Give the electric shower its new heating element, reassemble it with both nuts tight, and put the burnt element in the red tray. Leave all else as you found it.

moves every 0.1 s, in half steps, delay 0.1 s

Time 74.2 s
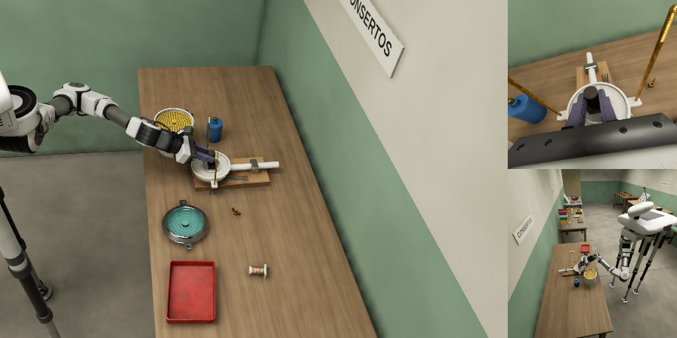C547 R502774516585549518521500402022e382763560

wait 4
R498482499
R496458499500500503500e510468513
R483438496499506507500e505446519
R464436490498512512500e490436521
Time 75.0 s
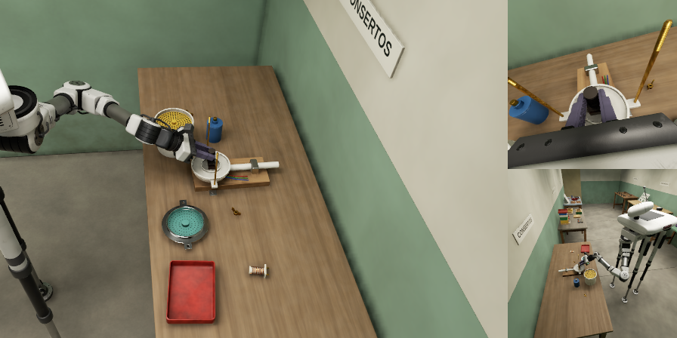C547 R501769515585551517520500402022e383757562

R440456484498520522500
R427480475497528529500
R434498463498530530500
R456508450501530530500
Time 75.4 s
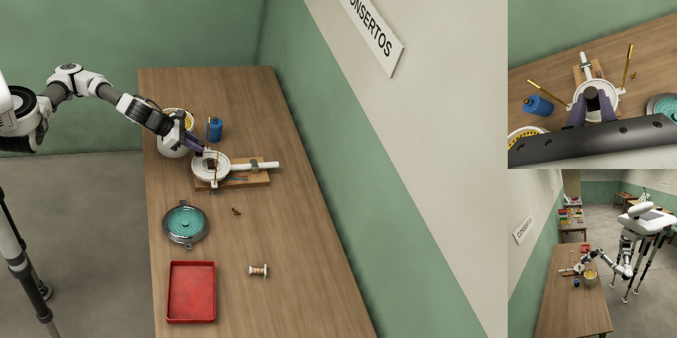C547 R490761512578562505507500400022e377747566

R486514436501532533500
R509516427503534537500
R525516424508536538500
R533514426509538536500
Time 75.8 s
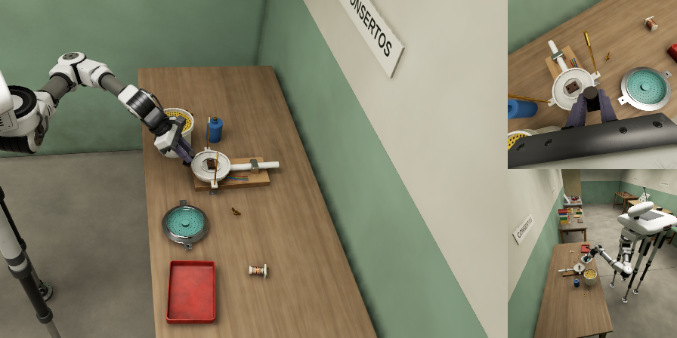C547 R486764497558581488480500402022e393733565

R536512429512538536500
R539512431514536533500
R541512435517536533500
R543512439520536532500
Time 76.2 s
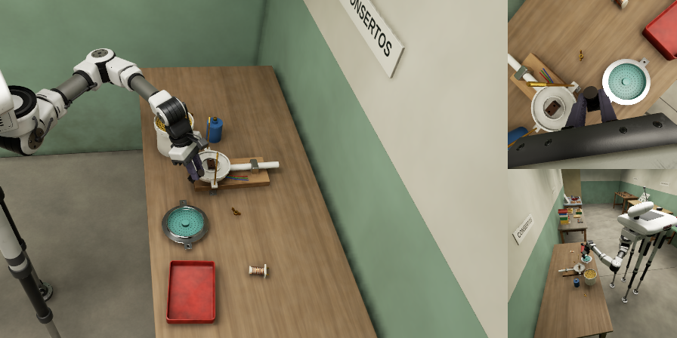C547 R493766483534593484456500410022e412726558

R544510441521536531500
R546510439524536528500
R544510441525538526500
R546514442526538525500
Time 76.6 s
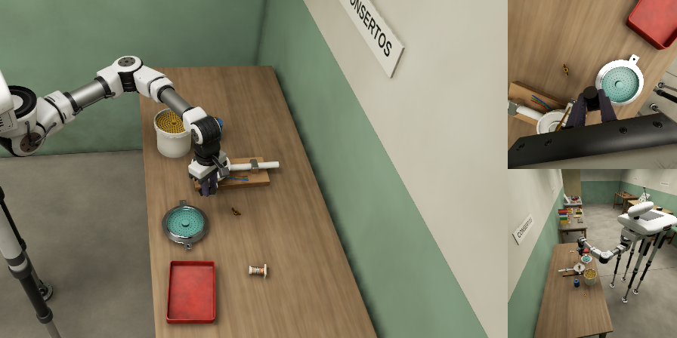C547 R504769468505600495431500428022e441717533

R546518445529536522500
R547524448531536519500
R544532451534536518500
R543540455534536515500e546500361
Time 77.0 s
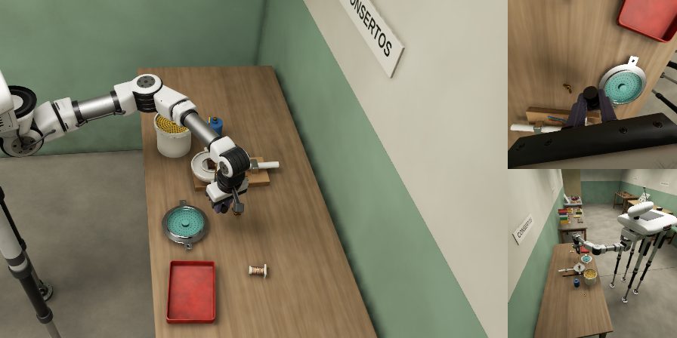C547 R512772458491599514415500447022e453716513

R541554461534536513500e534512366
R538564467534536510500e522528375
R528580476526528506500
R519586487517518504500
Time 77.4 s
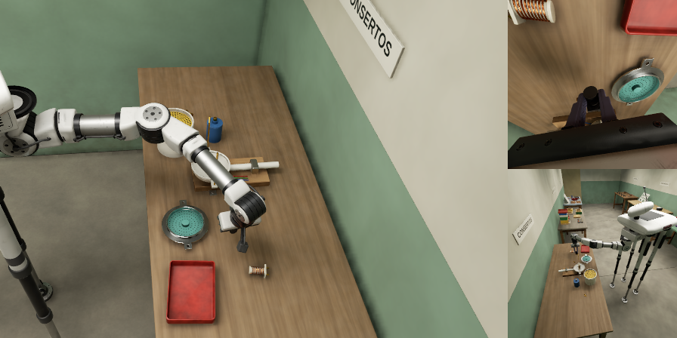C547 R520783449488591541404500471022e460719484

R510572498509508502500
R503550500
R502524501
R500508500
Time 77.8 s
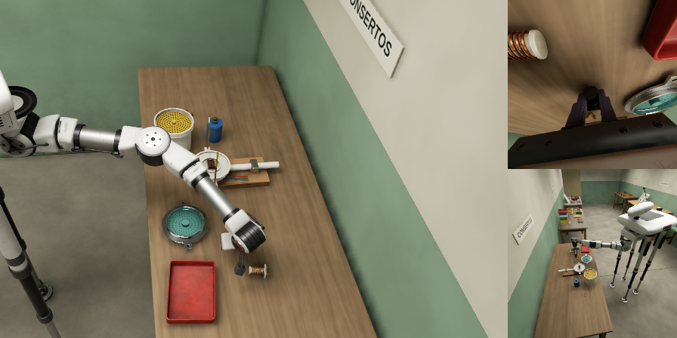C547 R523798447489587549402500479022e461728475

R500502500
hold
hold
R500502500500500500522
R500500500
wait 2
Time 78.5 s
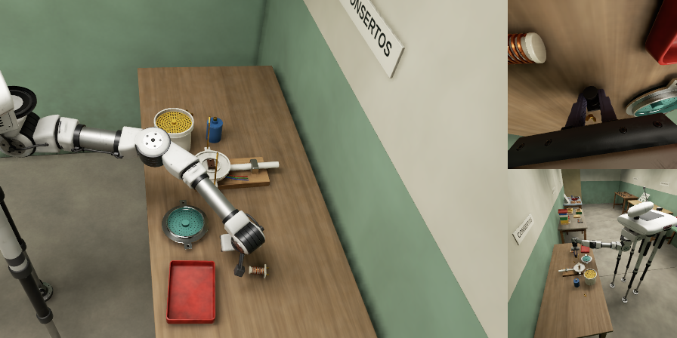C547 R523799447489587549402500479022e461728475

hold
hold
hold
hold
R500478500
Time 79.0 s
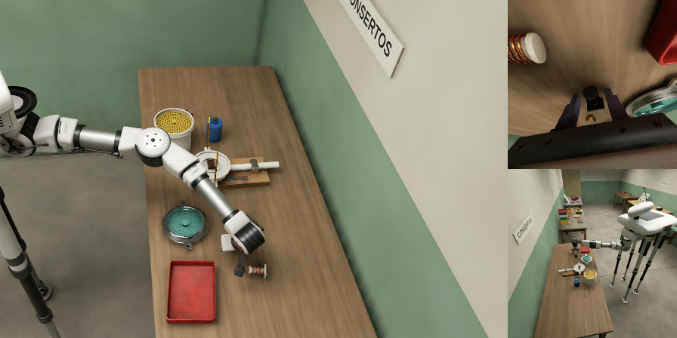C547 R523799447489587549402500479044e461728475

R500454500500502500500
R503442497500508500500
R505444494500516500500
R512458489500532500500
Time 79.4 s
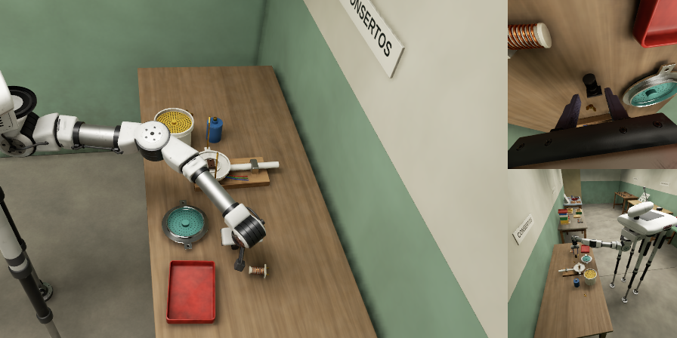C547 R523788446493587549401500485044e461722476

R516474484500544500500
R520484480502550501500
R521488478502552501500
R522490477500552500500
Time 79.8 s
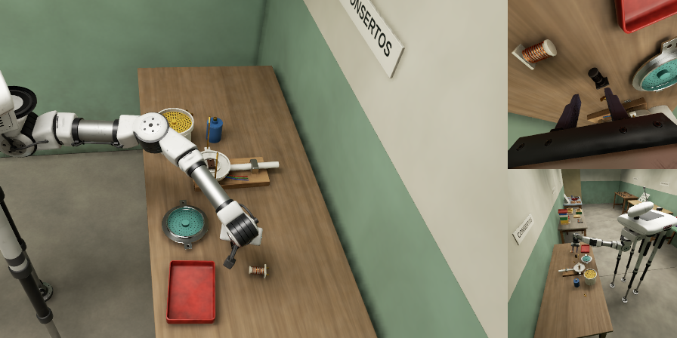C547 R527784443507587550401500515044e460718478

R521492475500552500500
R519492474500552500500
R520494473500552500500
R522496474500552500500
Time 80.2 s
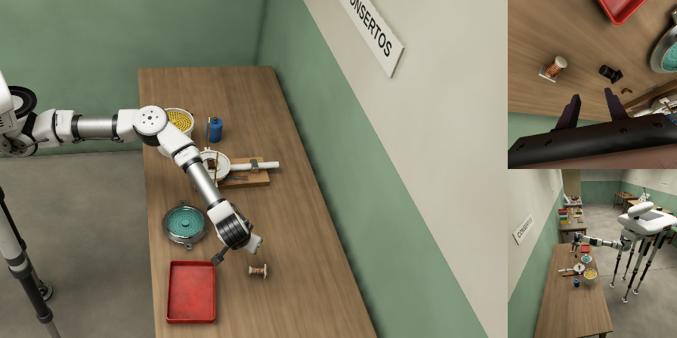C547 R532782437528586542417500556044e460714482

R520498473500552500500
R519496471500552500500
R519498471500552500500
R517500470500552500500
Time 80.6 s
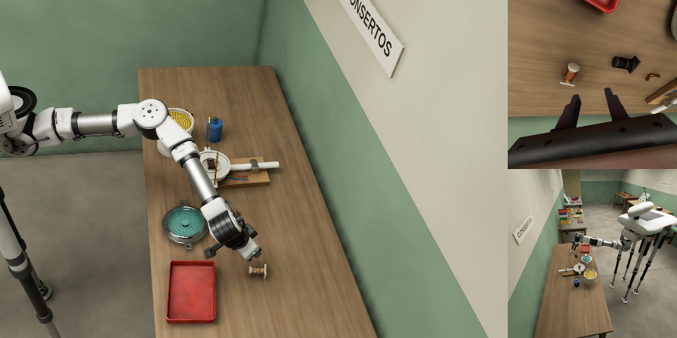C547 R535781432541586530440500580044e459712485

R517502470500552500500
R519504471500552500500
R517508470499552502500
R515516473499548502500
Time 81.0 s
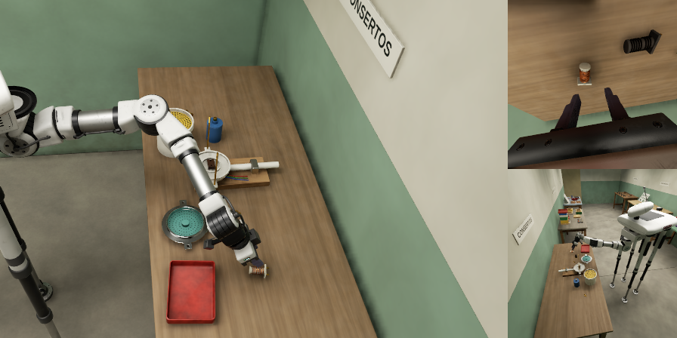C547 R539782425549586513475500597044e459712489

R512524476500542500500
R507532485500526500500
R502534494500510500500
R500522500
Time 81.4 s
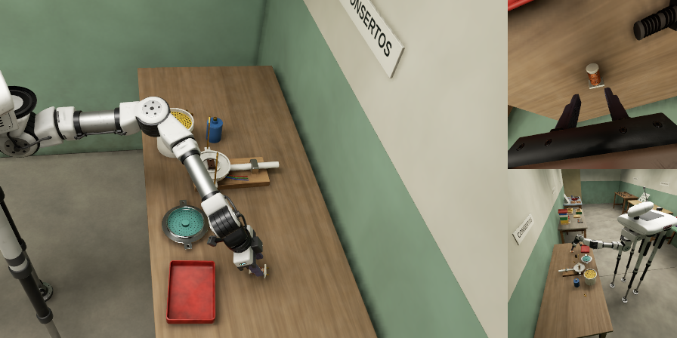C547 R541788421550586500500500600044e459717492

R500508500
hold
hold
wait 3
R492506509
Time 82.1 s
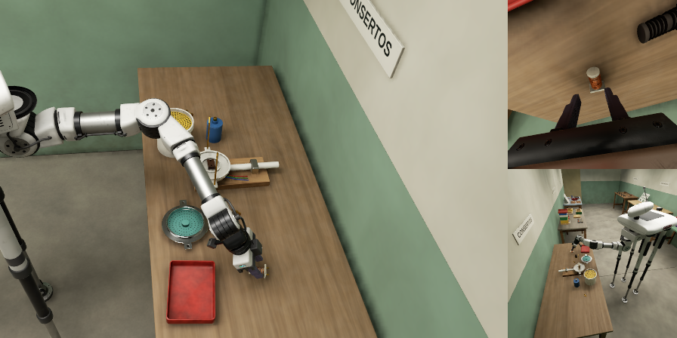C547 R541789421550586500500500600044e459717492

R487516518
R490528515
R496536505
R499534502
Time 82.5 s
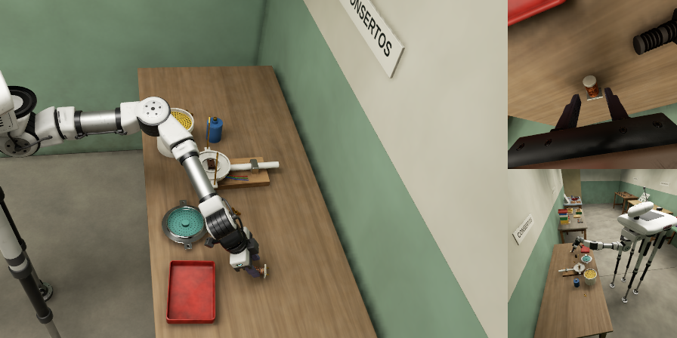C547 R540793424550586500500500600044e459718495

R500528500
R500516500
hold
hold
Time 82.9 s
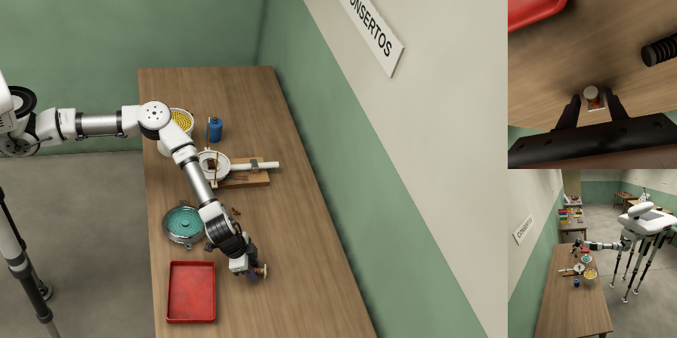C547 R540798424550586500500500600044e459721494

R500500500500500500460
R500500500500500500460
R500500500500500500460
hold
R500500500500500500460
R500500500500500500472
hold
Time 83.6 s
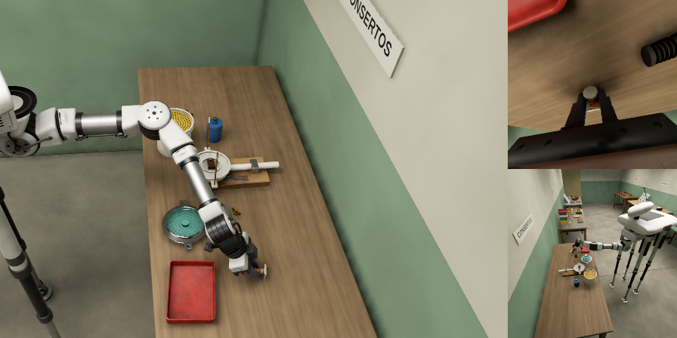C547 R540798424550586500500500600023e459721494

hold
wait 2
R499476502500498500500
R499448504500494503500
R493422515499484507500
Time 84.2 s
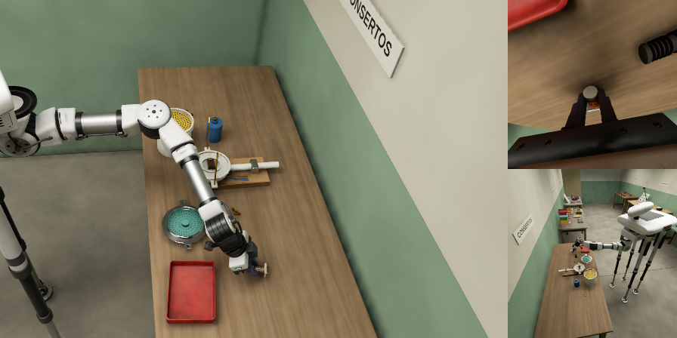C547 R540795424550586500499500600022e459720494

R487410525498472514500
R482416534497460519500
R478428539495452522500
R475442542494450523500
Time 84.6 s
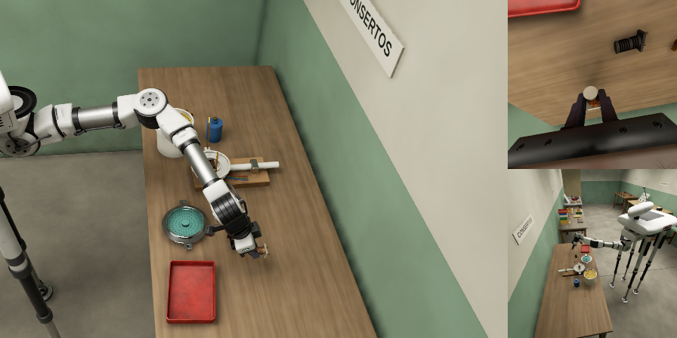C547 R536776431537592510472501596020e457709494

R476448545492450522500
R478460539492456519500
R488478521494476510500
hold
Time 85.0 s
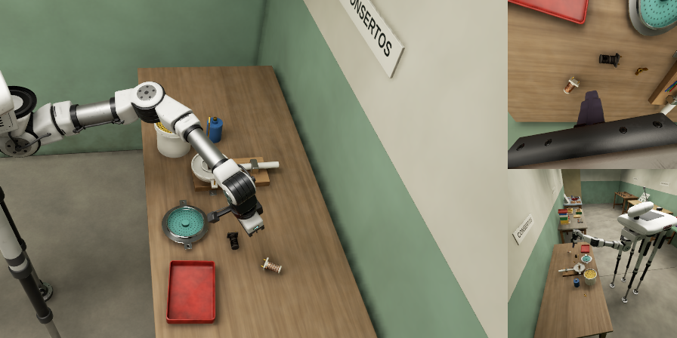C547 R531767438521597513446501584000e456706496

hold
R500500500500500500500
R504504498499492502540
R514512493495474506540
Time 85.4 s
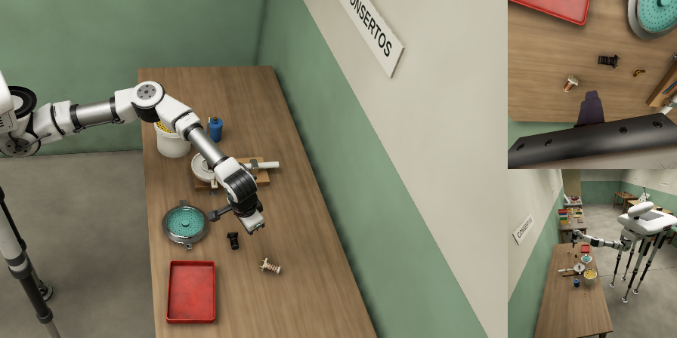C547 R532768438520597513444501583000e457706495

R522522487489452509540
R524526484483426514540
R524524484477410515531
R524522481473402511500
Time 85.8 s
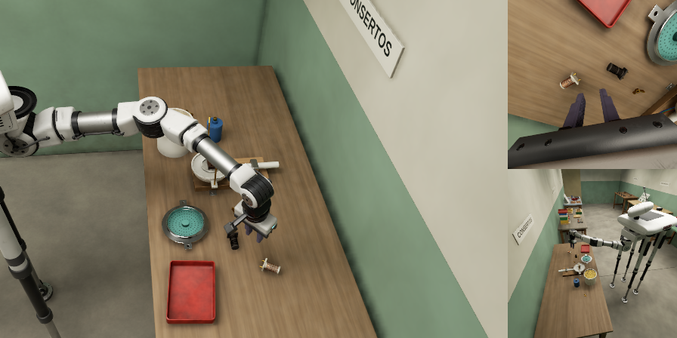C547 R536772435507599509415501553035e459711486

R527524481471402507500
R528524479470402501500
R532524480470402496500
R534522481471402488500
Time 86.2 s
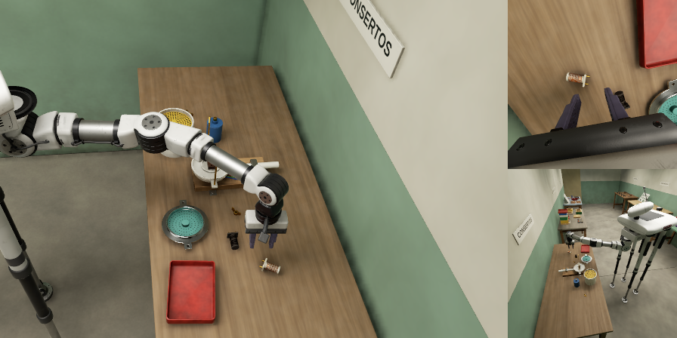C547 R542777431502600490401501483044e460719479

R536522486472402484500
R536524486474402481500
R536526488480406478500
R535526490485416477500
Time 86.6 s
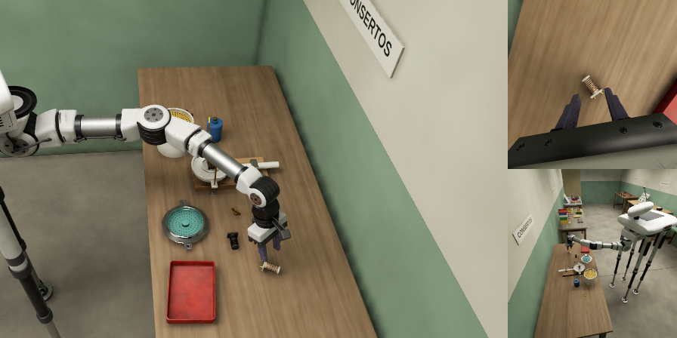C547 R550783428529594482444501417044e460720490

R528528492489438483500
R515532494495468491500
R506528500
R502514501
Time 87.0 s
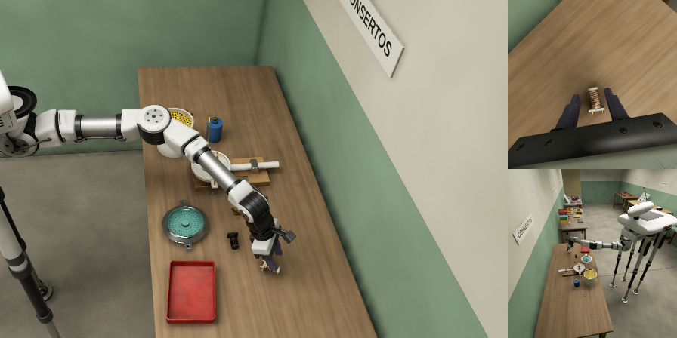C547 R554788426540591488470500404044e460721489

hold
hold
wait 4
R496516502498504499500
R490534502497506500500
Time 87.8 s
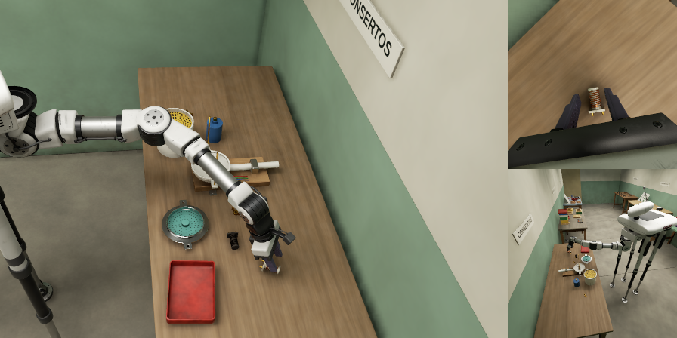C547 R554789427540591488470500405044e460722489

R493542502
R497536497
R498522499
hold
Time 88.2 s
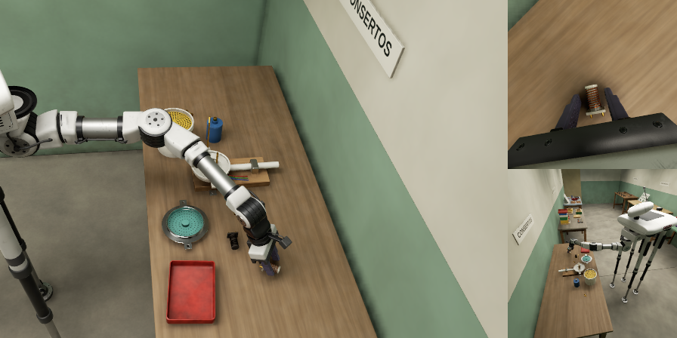C547 R553797427540591486468499405044e460726491

hold
R500500500500500500460
R500500500500500500460
R500500500500500500460
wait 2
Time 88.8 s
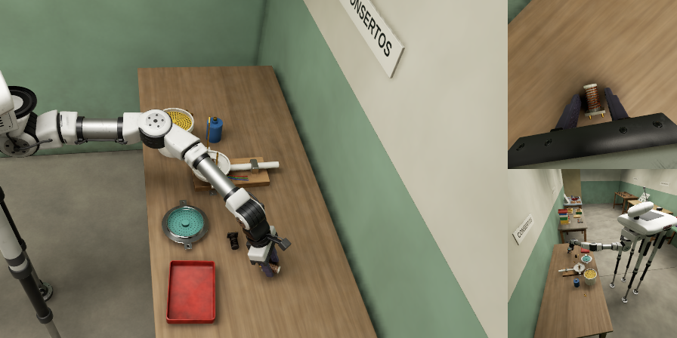C547 R553798427540591486468499405042e460726491

R500500500500500500465
hold
hold
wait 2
R496478502
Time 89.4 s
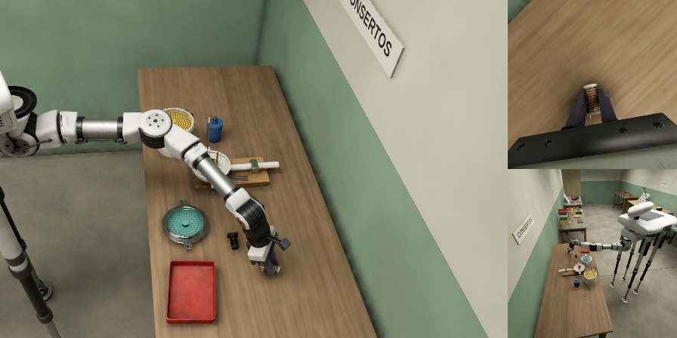C547 R553798427540591486468499405022e460726491

R488458508500502500500
R468448528500504500500
R446454546500506500500
R429466560502510501500
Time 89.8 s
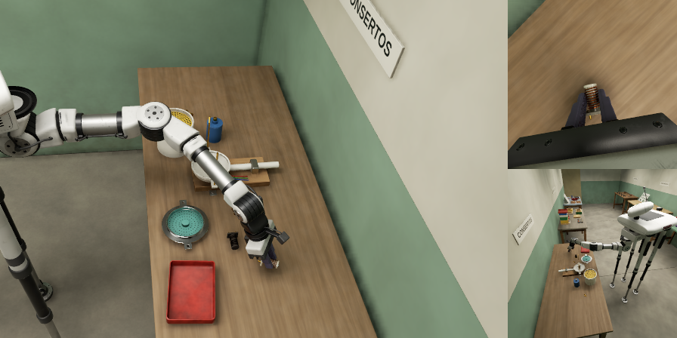C547 R550791429540590485467500406022e459721496

R419478565502514501500e458458600
R415488567500516503500e449464601
R414492569499516502500e446468593
R414496569499516502500e440476590
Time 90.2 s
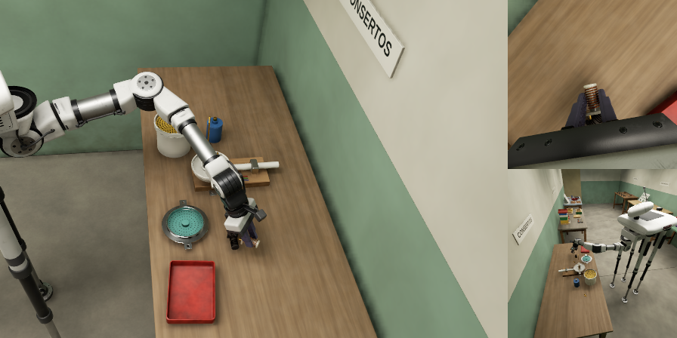C547 R533785443539590482458500409022e450712517

R414500569500516503500
R414500569500516503500
R414500569500516500500
R414498569500516500500
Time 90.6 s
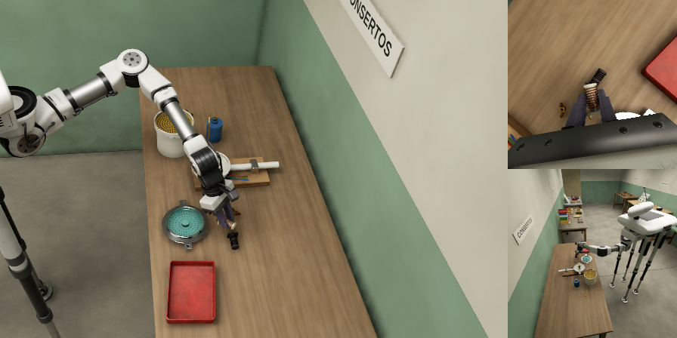C547 R513784459536590477447500415022e432706540

R414498569500516503500
R414500569499516502500
R415502567499516502500
R415504567500516500500
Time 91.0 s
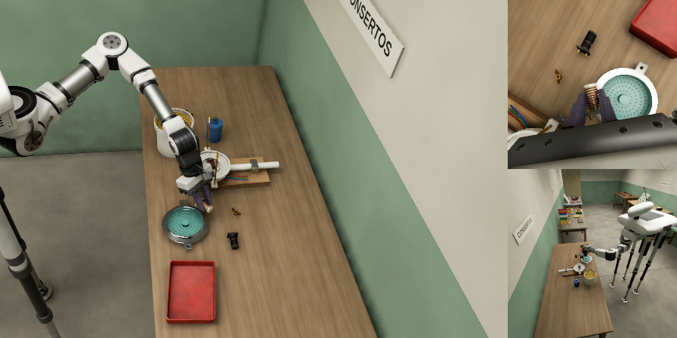C547 R497784472534590474439500421022e418705551

R413508566500516500500
R415516567499516502500
R420526564500514503500
R435540553
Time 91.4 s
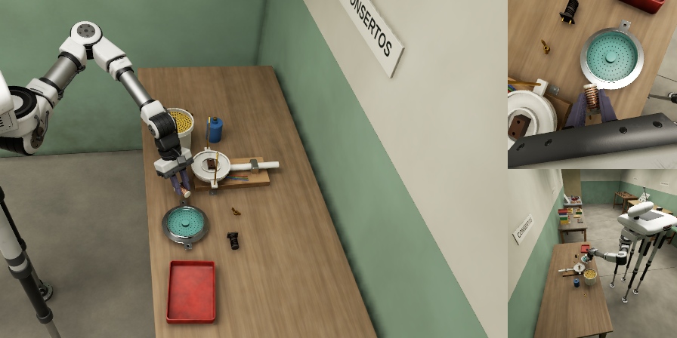C547 R479786486531590470430500429022e396706561

R454552537500504500500
R476550519500504500500
R492540506
R500524500
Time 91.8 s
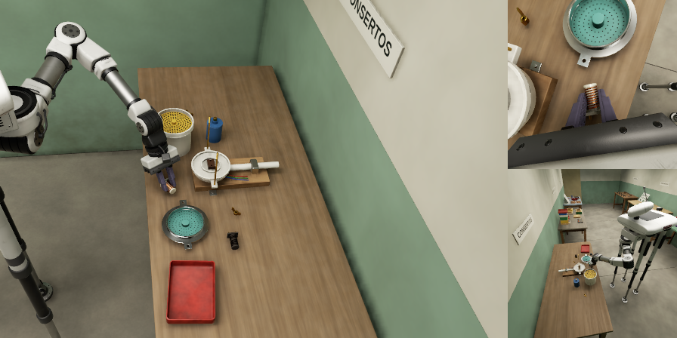C547 R469795495529590469426500432022e384711565

hold
hold
R500504500500498500522
R500502500
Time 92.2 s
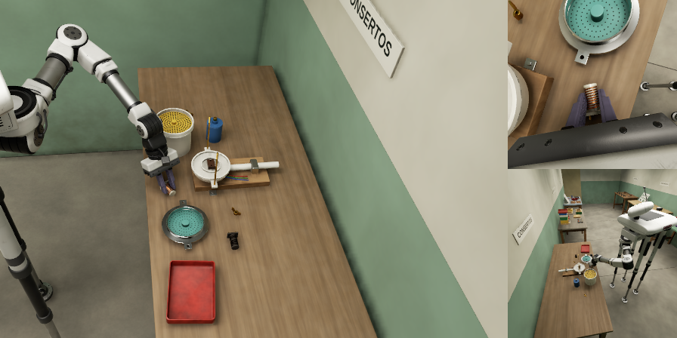C547 R469798495529590469426500432022e385712565

hold
hold
hold
hold
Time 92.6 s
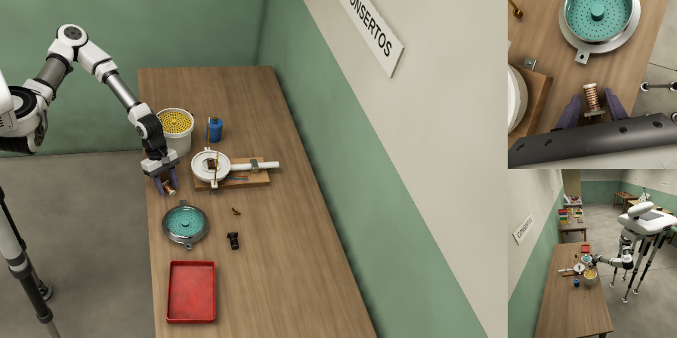C547 R469798495529590469427500432044e385713565

hold
hold
R500476500
R500454500503500503500
R499452502513500513500
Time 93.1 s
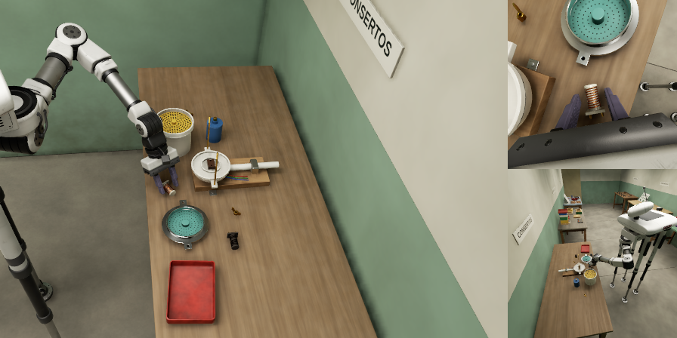C547 R469795495529590469427500432044e385711565

R499466504523502522500
R500478503532502530500e579458467
R500484503539500535500e595488468
R499486502542500538500e602496463
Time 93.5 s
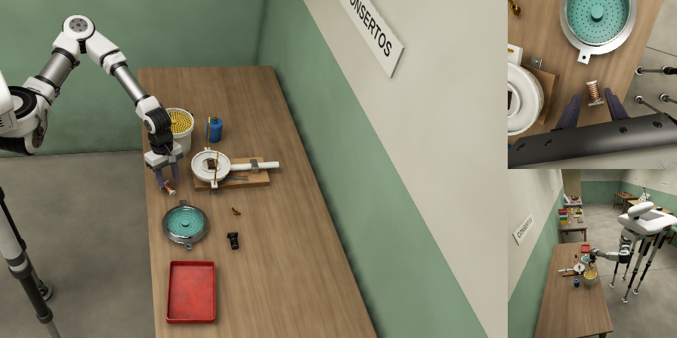C547 R468788495512598487426500433044e394701560

R502488501542500538500e607502454
R503488500542500538500e606504445
R503488500540500536500e601494433
R503492497539500535500e593490427
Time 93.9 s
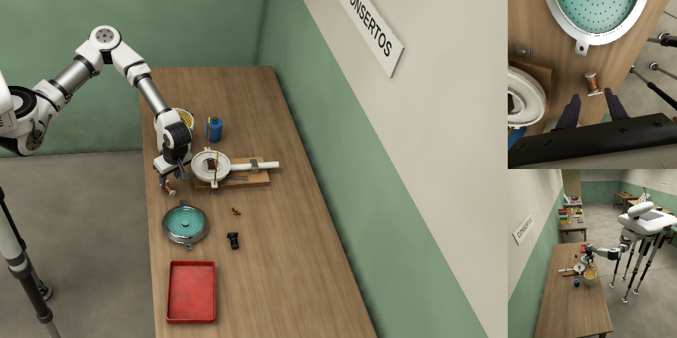C547 R468785495485598516426500433044e416701551

R503498497537500531500e582498430
R501514498525500521500
R500526500511500509500
R500522503503500503500
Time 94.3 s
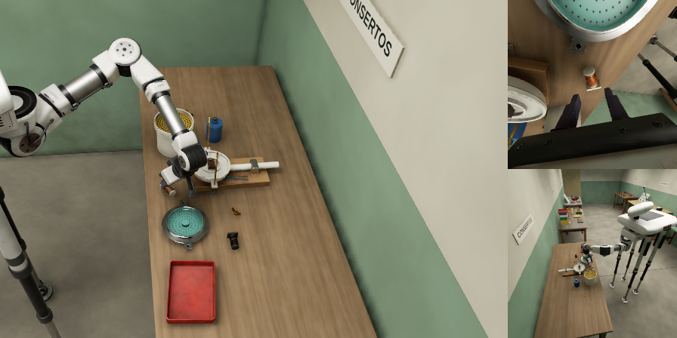C547 R469787495467587536426500432044e433701538

hold
hold
hold
hold
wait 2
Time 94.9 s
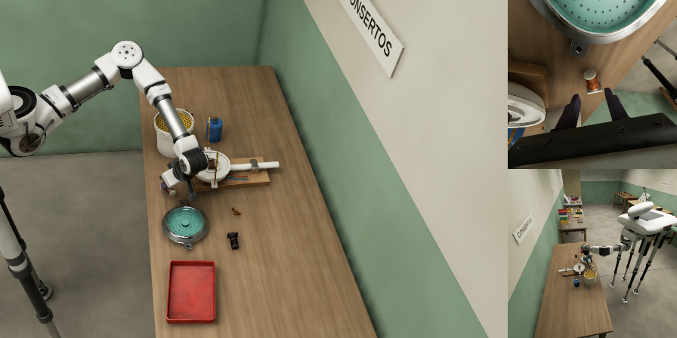C547 R469788495467587537426500433044e434703537

R497520497
R495542496
R497548497
R500540500
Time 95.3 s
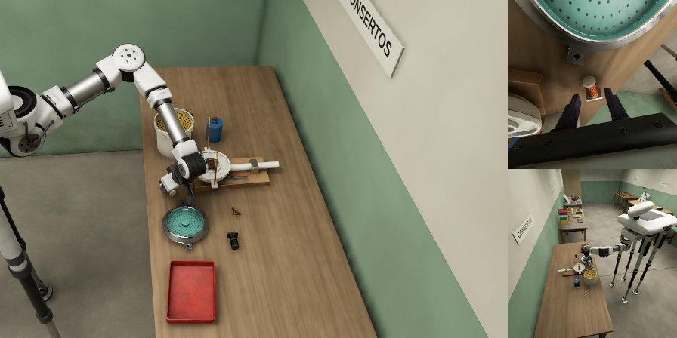C547 R468795494466587537426500433044e436707537

R500524500
R500508500500500500500
hold
R500500500500500500460
R500500500500500500460
R500500500500500500460
hold
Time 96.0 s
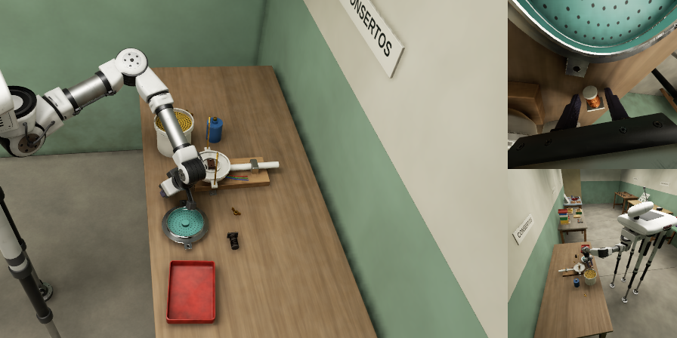C547 R468798494466587537426500433044e436709536

hold
R500500500500500500460
R500500500500500500473
hold
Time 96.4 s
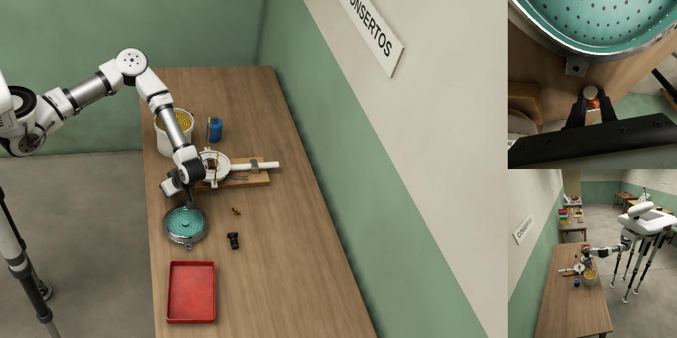C547 R468798494466587537426500433023e436709536

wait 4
R503476500497496497500
R504452498491492492500
R508444499481484482500
R511450499473474473500
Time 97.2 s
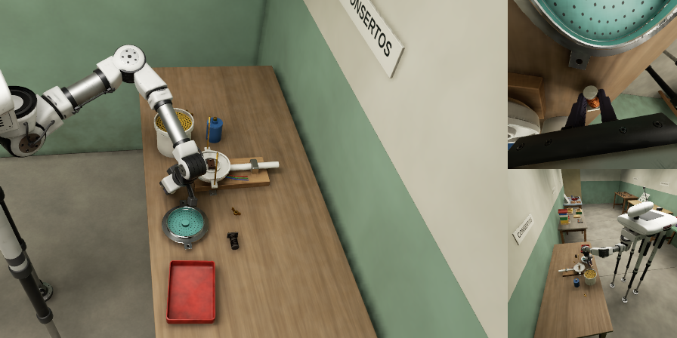C547 R469793494468589533428500431022e434706538

R519456503470470464500
R522458505471470463500
R528460508474470460500
R531462510477468459500
